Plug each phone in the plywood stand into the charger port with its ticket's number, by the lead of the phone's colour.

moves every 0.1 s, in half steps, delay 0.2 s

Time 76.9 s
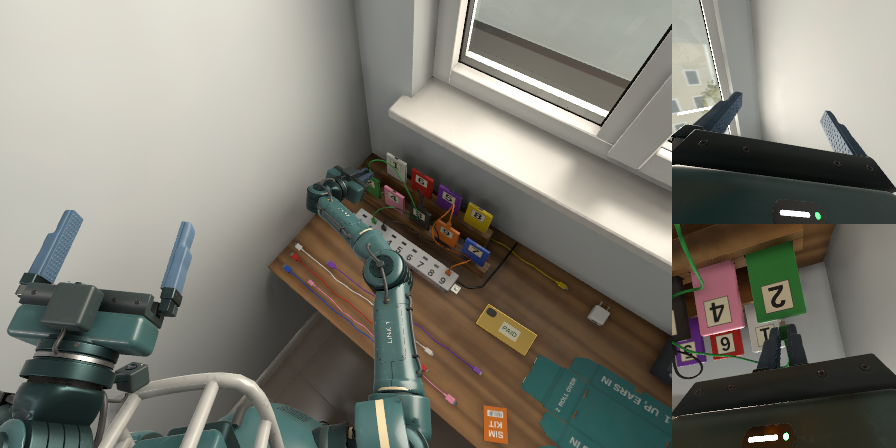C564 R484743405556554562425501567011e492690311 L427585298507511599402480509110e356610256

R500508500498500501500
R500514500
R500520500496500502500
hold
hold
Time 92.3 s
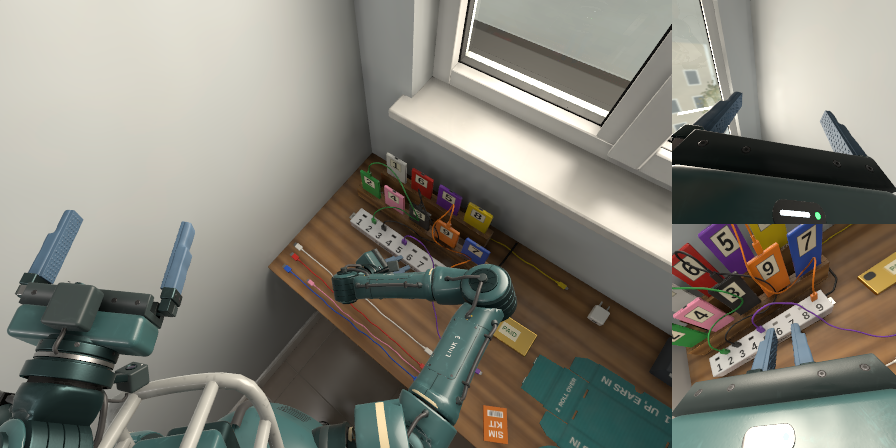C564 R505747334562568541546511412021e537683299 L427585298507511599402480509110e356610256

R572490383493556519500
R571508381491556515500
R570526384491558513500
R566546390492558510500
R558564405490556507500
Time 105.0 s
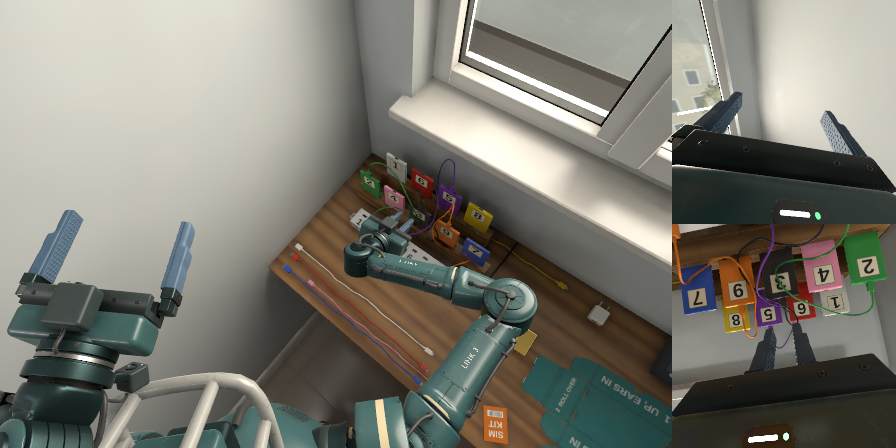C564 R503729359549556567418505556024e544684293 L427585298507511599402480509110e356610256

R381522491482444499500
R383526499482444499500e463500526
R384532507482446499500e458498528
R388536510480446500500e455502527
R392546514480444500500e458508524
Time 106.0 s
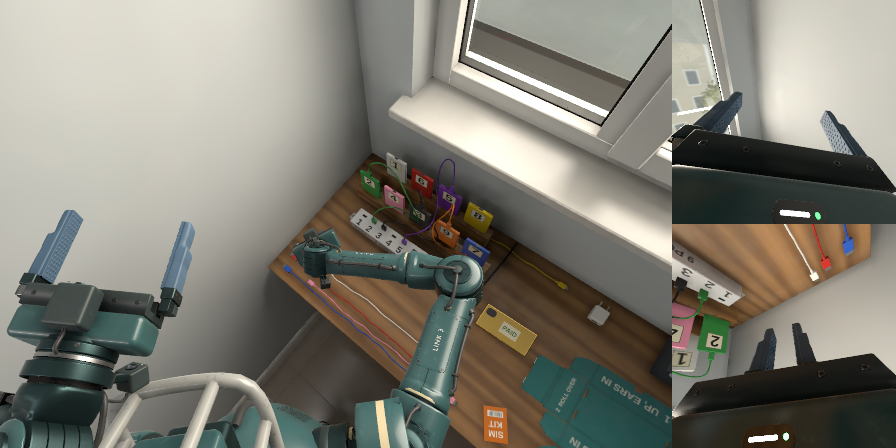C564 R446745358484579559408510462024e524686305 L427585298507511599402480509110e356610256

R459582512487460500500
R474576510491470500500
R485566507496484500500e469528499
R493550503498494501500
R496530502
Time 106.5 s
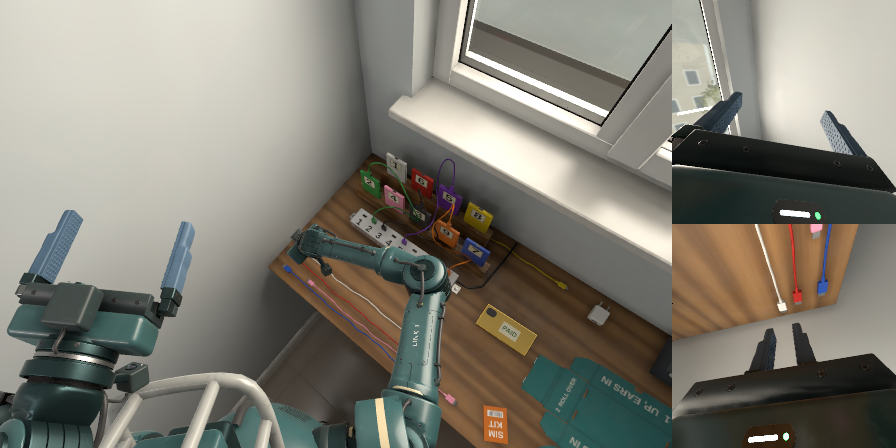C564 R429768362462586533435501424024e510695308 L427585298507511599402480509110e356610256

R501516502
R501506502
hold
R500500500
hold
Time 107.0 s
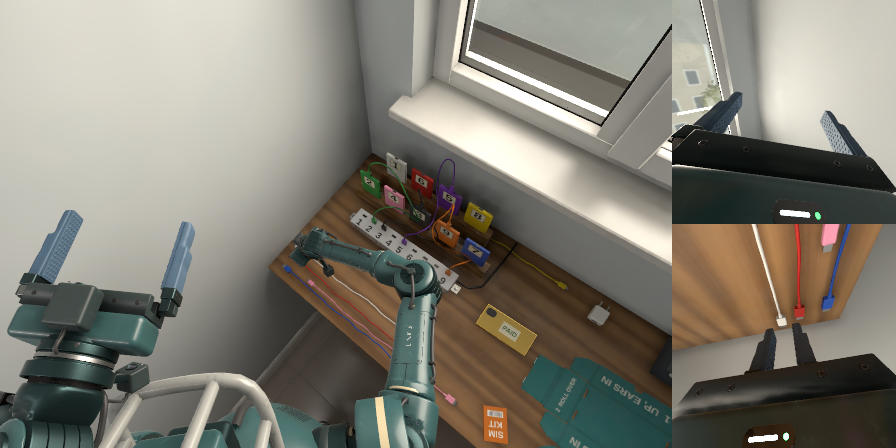C564 R428776363461587531437500422024e507698308 L427585298507511599402480509110e356610256

hold
R497506503500502500500
R493516508
R487530515500504500500
R485538520500506500500
R486536517
R488528512500502500500
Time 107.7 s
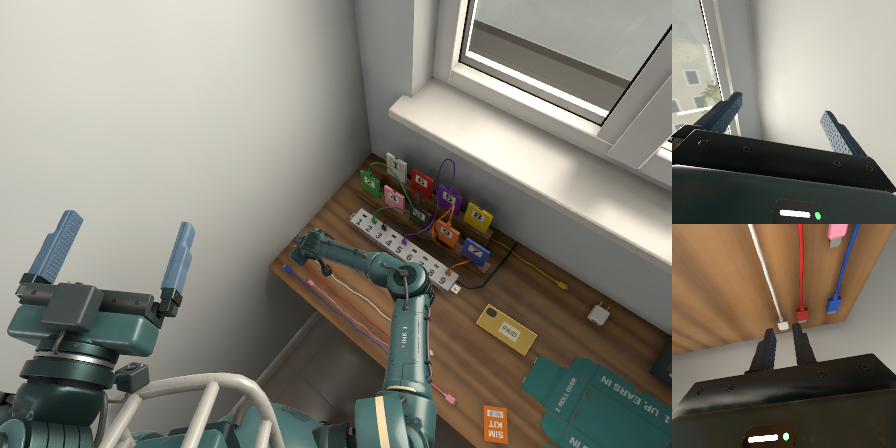C564 R426781365462587532435500424024e503701308 L427585298507511599402480509110e356610256

R493516508
R497508503
R499504503
hold
hold
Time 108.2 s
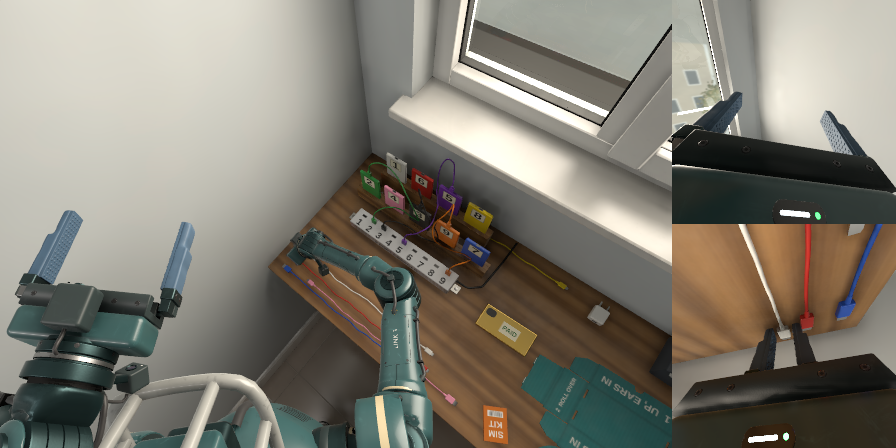C564 R423786367462587533434500425024e497705307 L427585298507511599402480509110e356610256

R501504502500500500476
hold
hold
hold
R497504497
hold
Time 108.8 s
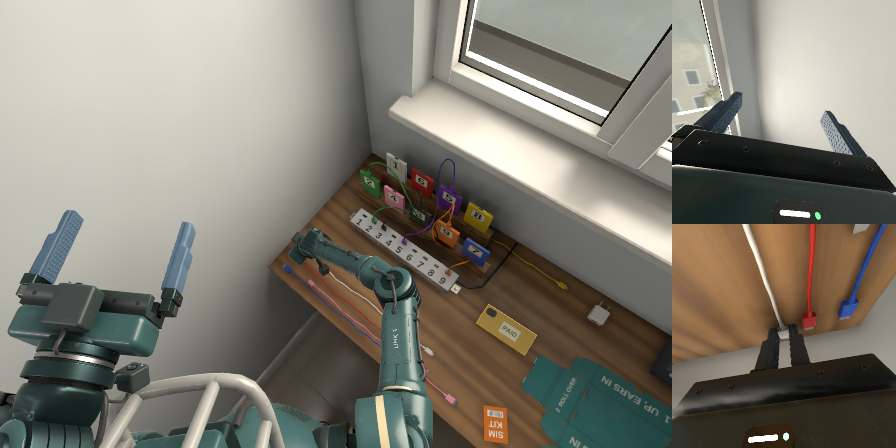C564 R424786368463587533434500425015e497705307 L427585298507511599402480509110e356610256

hold
R498492496
R500478496
R504456500500498496500
R507442497500494491500e516456515
R513442494502484479500
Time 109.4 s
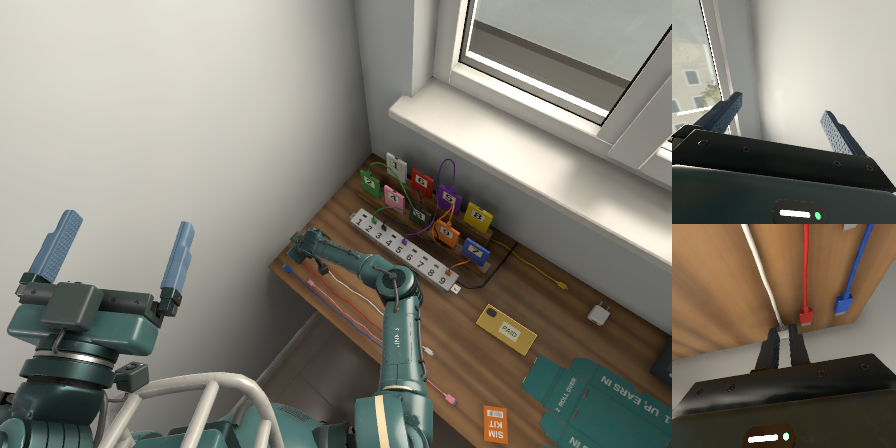C564 R424782367463587533434500425015e498704307 L427585298507511599402480509110e356610256

R518450492502476466500
R520450491502470457500
R526448490503468454500
R535450490502466453500
R542454491502466453500
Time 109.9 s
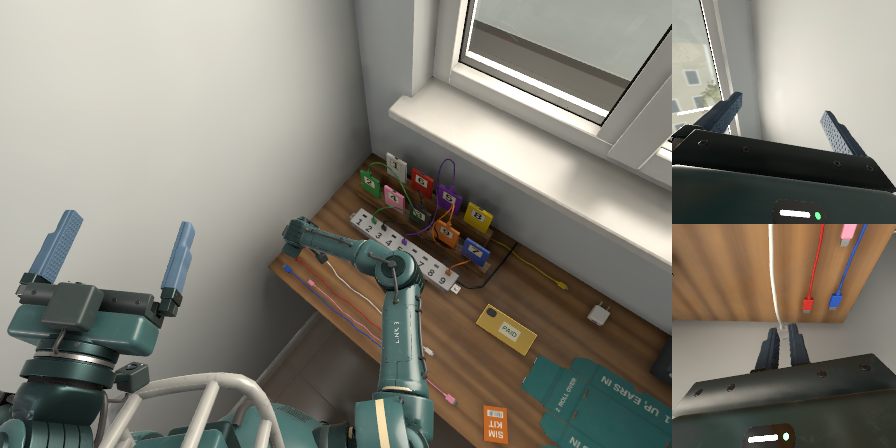C564 R428767366481594529453518414015e498691311 L427585298507511599402480509110e356610256

R550460494502466453500e489452505
R558468497502468453500e493458503
R563476502502468453500e492466502 Le498498501
R564486510502466453500e492472502
R564496519502466453500
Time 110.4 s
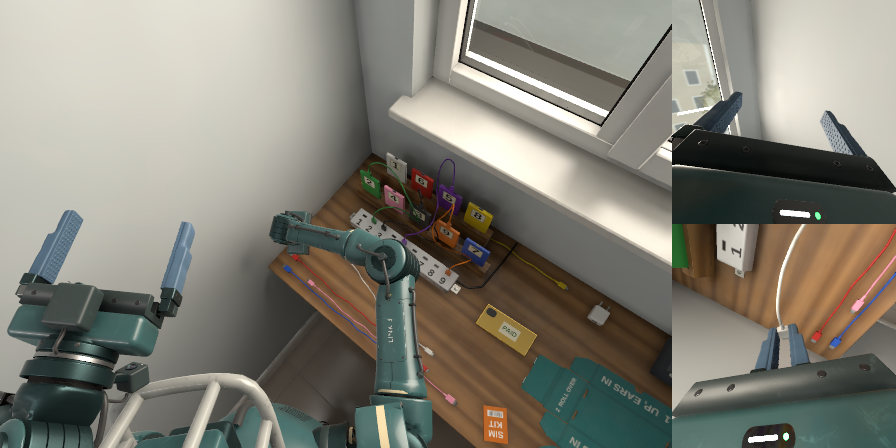C564 R442756364514594531493532405015e495679313 L427585298507511599403480509110e356611256

R564502523504466452500
R560506530504466452500
R557510533503466454500
R552516536503468454500e488526499
R549518539503468454500e497540497
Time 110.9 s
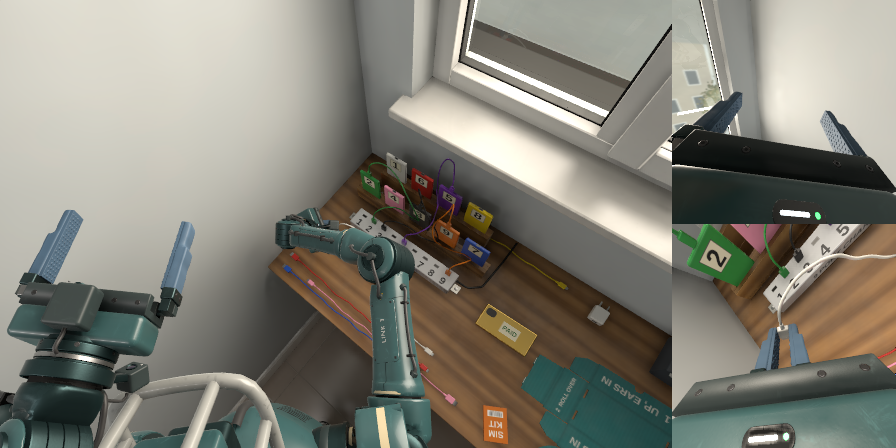C564 R458756370542580542537527411015e492675313 L427585298507511599402480509110e356610256

R544522539504466452500e494548496
R542522538504468456500e496546495
R536524534503472463500e504550494
R531526534503480472500e503548492
R529530529501488484500
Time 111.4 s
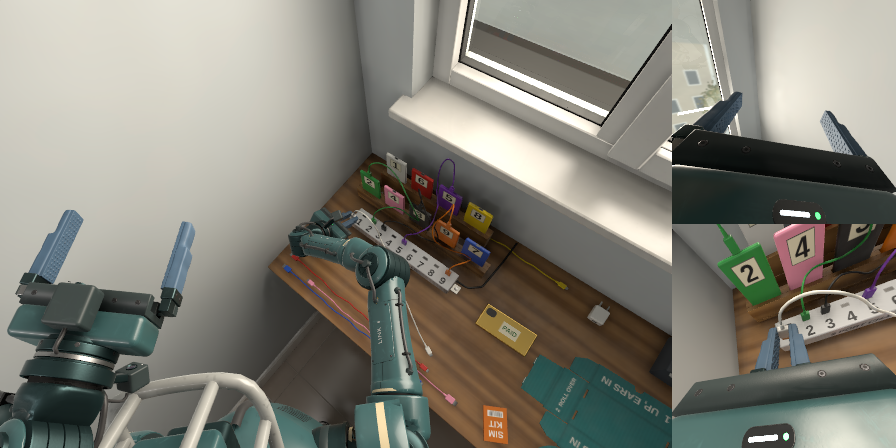C564 R470760379556560558567508426015e490685312 L427585298507511599402480509110e356610256

R522526525
R515518517
R506512508
Re503512497
R500502500
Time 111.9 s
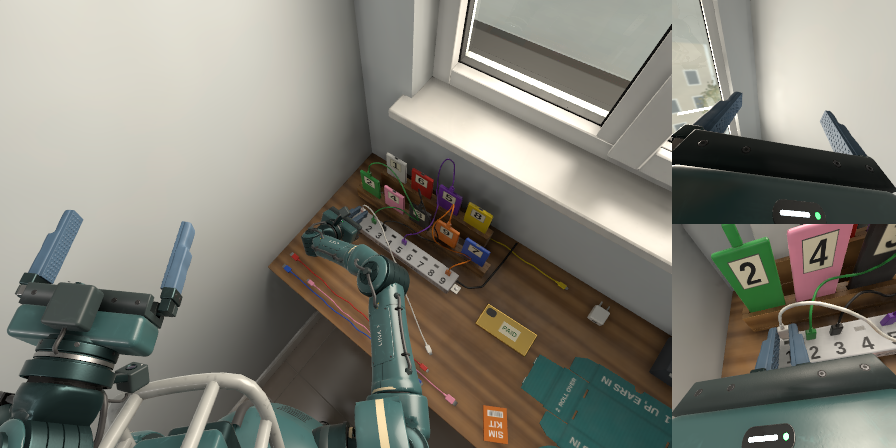C564 R477767387557552564575499434015e490694310 L427585298507511599402480509110e356610256

hold
hold
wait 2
R501504502
R501508502499498498500
R498512501
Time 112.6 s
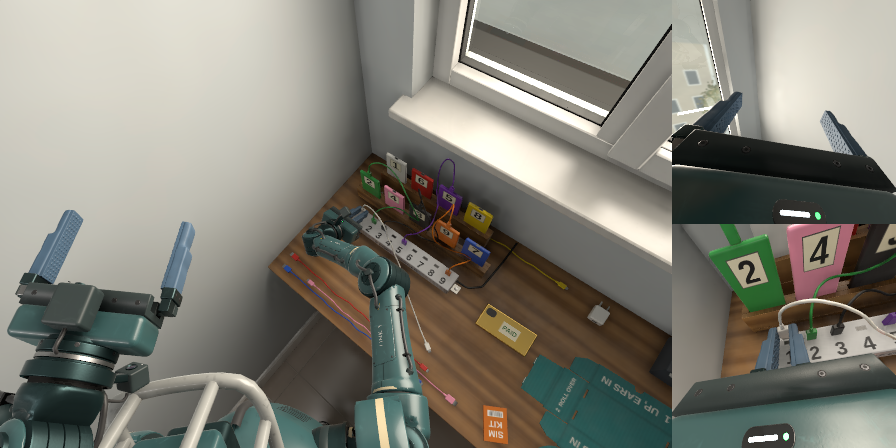C564 R477768387557552564575499434015e490696310 L427585298507511599402480509110e356610256

R500512500
R500510500
R500510500
R498508501
R498508501
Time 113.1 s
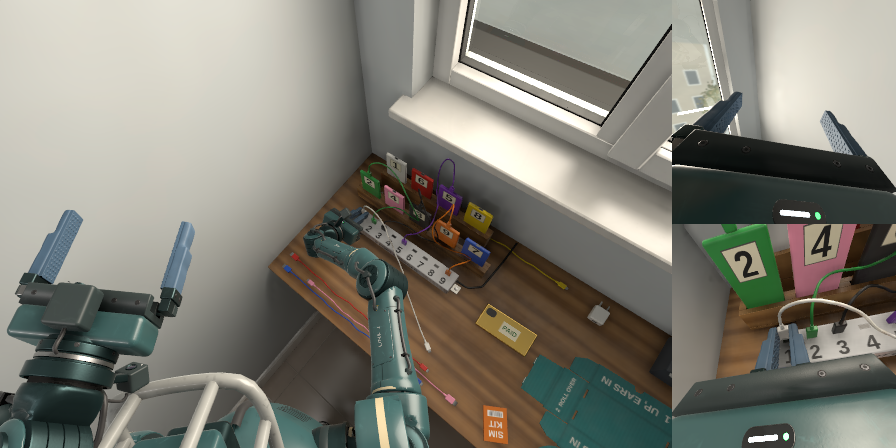C564 R477770387557552564575498434015e489698309 L427585298507511599402480509110e356610256

R500506500
R501508497499500503500
R502514499
R500518500496500502500
R500518500
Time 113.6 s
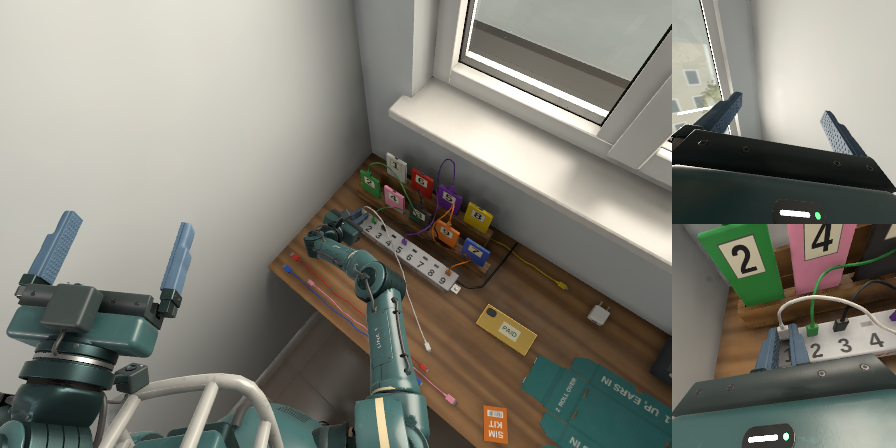C564 R477772387557551564575499434015e488699309 L427585298507511599402480509110e356610256

hold
hold
R500514500
R500514500497500503500
R500520500
R500528500495500504500
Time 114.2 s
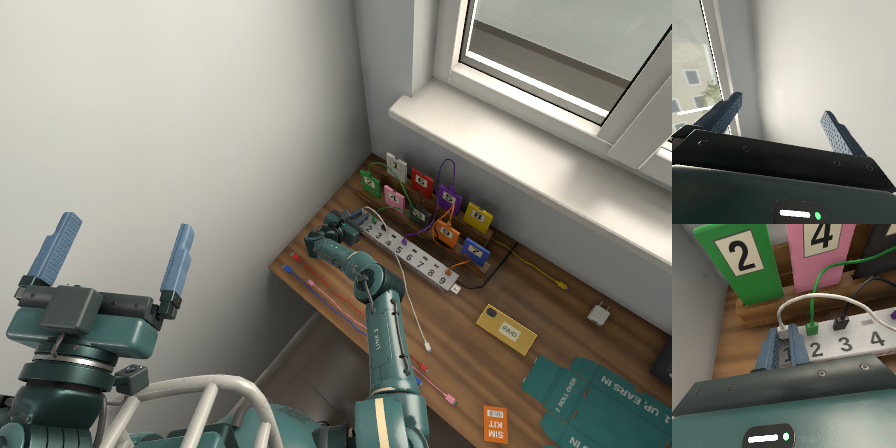C564 R477772387557551564575499434015e487700308 L427585297507510599402480509110e356610256

R500536500494500505500
R501540502492498506500
R501538502
hold
R500528500494498505500
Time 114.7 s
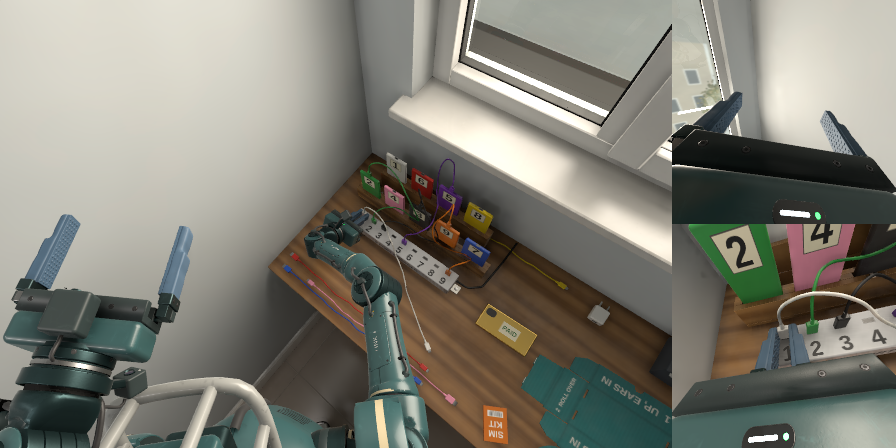C564 R477773387557552563575499434015e486701308 L427585296507510599402480509110e356610256

R500520500495498504500
R500512500499498503500
R500504500
R500502500498498501500
R500500500
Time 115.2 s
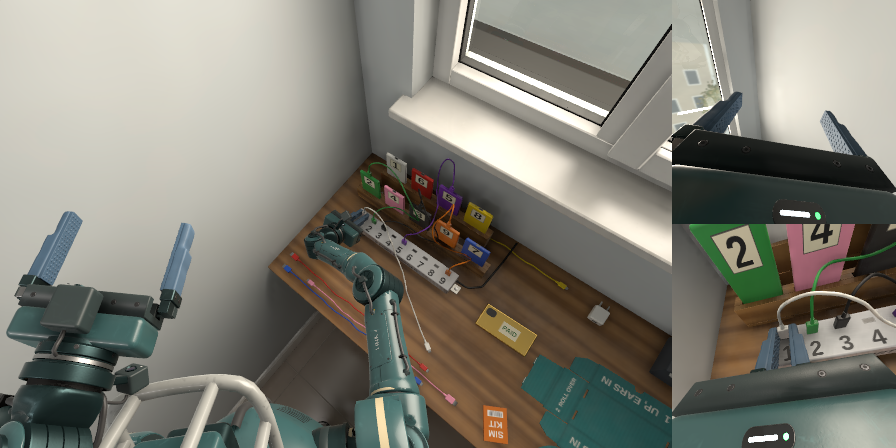C564 R477774387557551564575499434015e487701308 L427585298507511599402480509110e356610256

hold
hold
R500508500504500498500
R501516502506500495500
R501524502504500498500
R501532502497500503500
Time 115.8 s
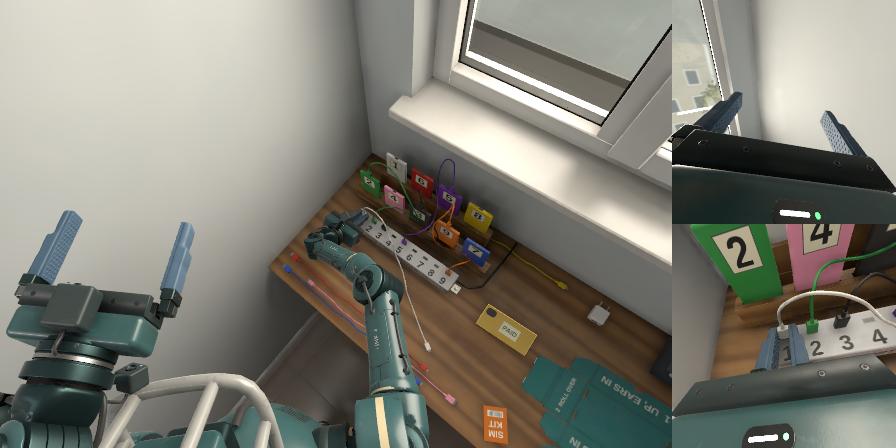C564 R477774387558549565575499434015e487701308 L427585297507510599402480509110e356610256

R502538504493498508500
R503546503491498509500
R503548503
hold
R501534502492498506500
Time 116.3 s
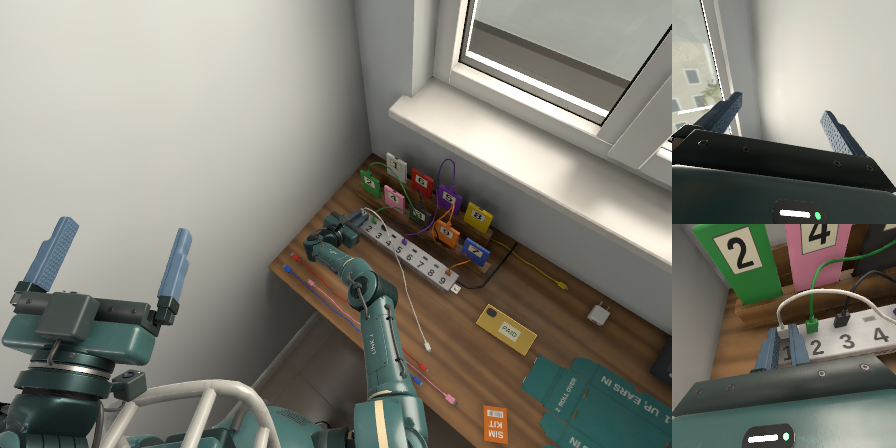C564 R477774387559547566574500433015e484704306 L427585296507510599402480509110e356610256

R501522502495496504500
R501510502498498501500
R501502502500498500500
R501500502
R501498502
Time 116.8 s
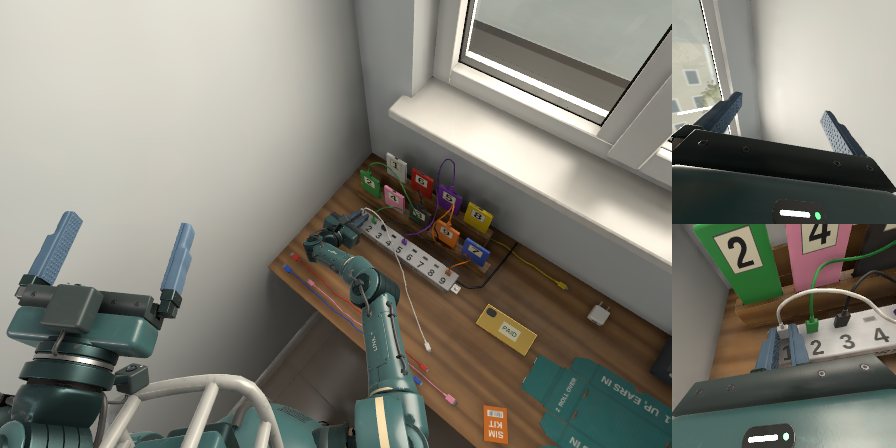C564 R477774387559546566575499433015e485703307 L427585298507511599402480509110e356610256

hold
hold
R501498502502500499510
R500498500502500499509
hold
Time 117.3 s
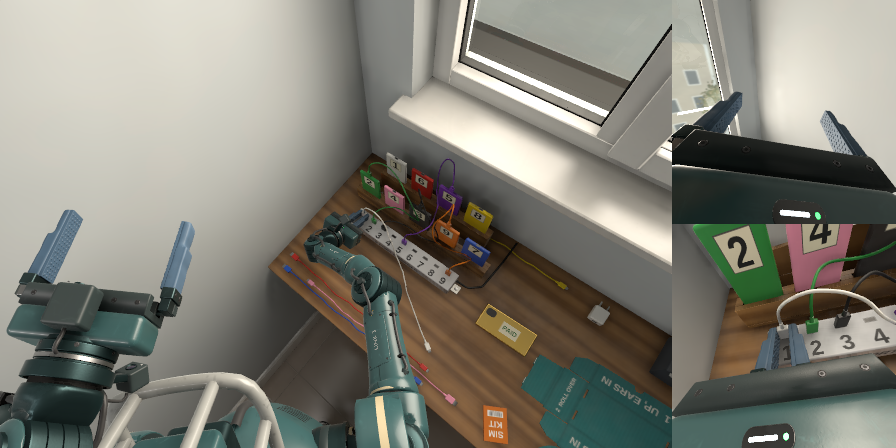C564 R477774387559546566575500434016e486703307 L427585298507511599402480509110e356610256

R500502500
R497498497
R490494487
R481478473
R471460461499502503500
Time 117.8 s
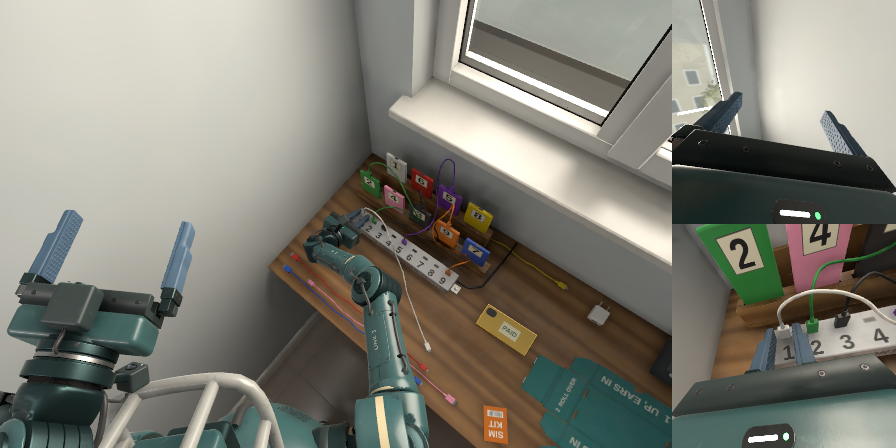C564 R476773387559546567575500434024e486703307 L427585298507511599402480509110e356610256

R470448450498510510500
R476440443498520521500
R488436440498530529500
R499432436497538537500
R511434433495544537497
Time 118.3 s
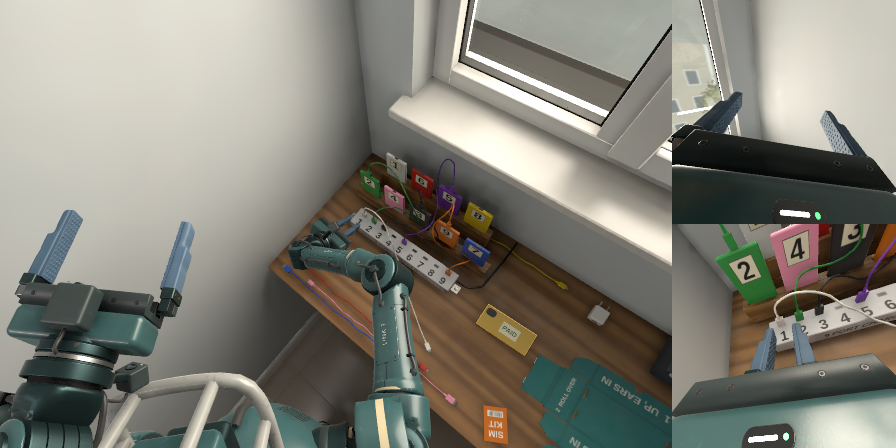C564 R470761374560553561568507427024e492693311 L427585298507511599402480509110e356610256

R522438428494548536500
R533448423495550533500
R542456423496552530500e571476487
R549466420496552528500e572458484
R555476418495554527500e569450482
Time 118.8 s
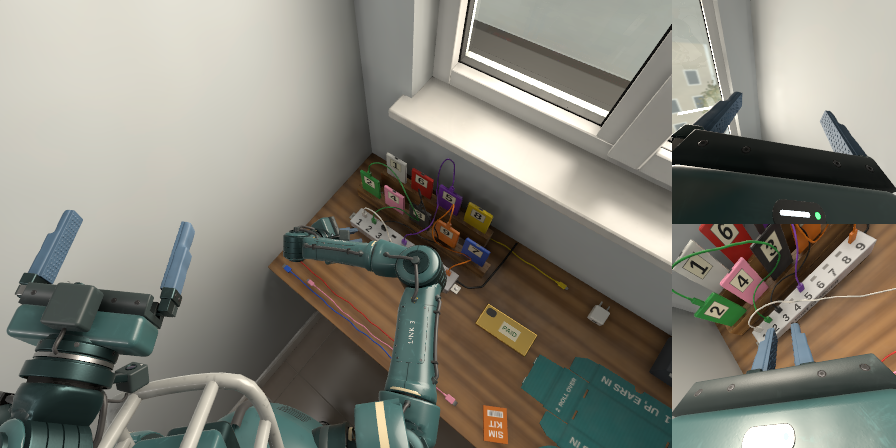C564 R475745355558574534528521406021e508685311 L427585298507511599402480509110e356610256

R557486414493556523500e569450477
R558494416491558519500e568462471 Le498498501
R558502416490558518500e571488463
R559512418489558514500e574504455
R558520420488558512500
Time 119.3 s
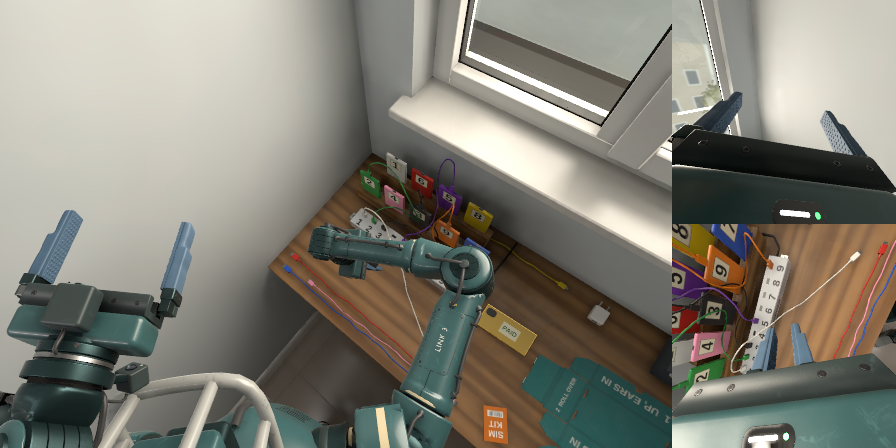C564 R490740333550587503475518405021e527673305 L427585298507511599403480509110e356609256

R556528421486558509500
R553538425487558506500
R550550431486558502500
R542560439482556499500
R535568447481554498500
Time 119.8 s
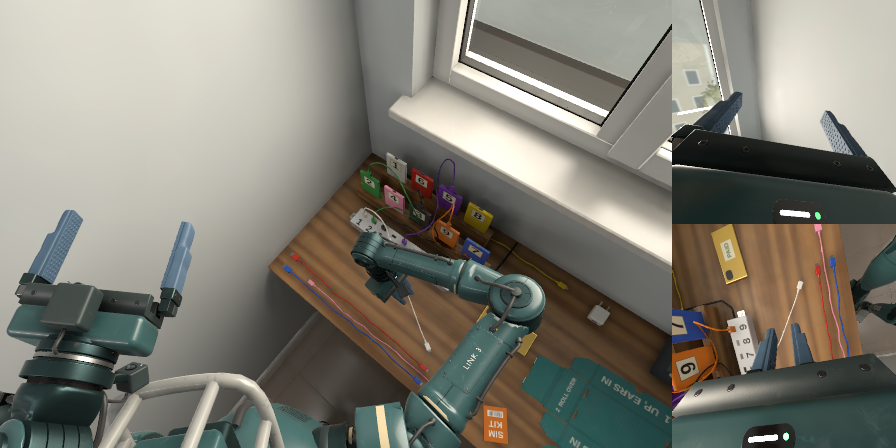C564 R505747312535589471429505430021e546677292 L427585298507511599402480509110e356610256

R525572458485546496500
R517574470488536497500
R512568479492524497500
R506556489
R502540495500502500500
